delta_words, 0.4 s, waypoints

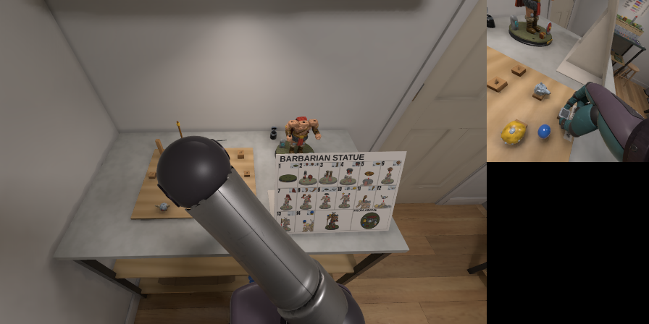R -34 728 427, -1 96 27, 100 0 4, 8, tips 15 29 124, 16 61 125, 6 44 69, -10 40 61, -21 40 55. Base. Camera 760, 0 75 66, 100 0 0

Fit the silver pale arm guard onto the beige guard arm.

R up 22 close 8t502518495i502483494m500500497r500501496l500500497
